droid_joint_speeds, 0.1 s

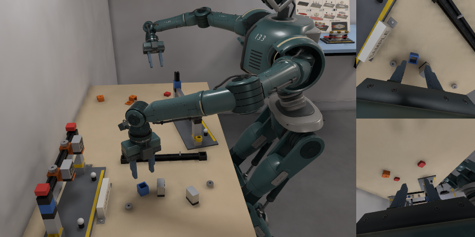R joints 93 54 -117 42 -34 95 60, 497 -429 141, -13 64 -76, -98 -21 0, 44. L joints 97 48 -116 72 -79 71 -41, 546 361 86, 1 0 -100, -88 -47 -1, 47. Torso joints 352. Base. Camera 477 1141 734, -5 -86 -51, -100 6 -1

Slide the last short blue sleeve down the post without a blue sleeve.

[-0.01, -0.01, 0.00, -0.02, 0.00, 0.01, 0.00, 0.60, -0.13, -0.05, 0.01, -0.12, 0.00, -0.09, -0.06, 0.57, 0.000, 0.000, 0.000, 0.00]
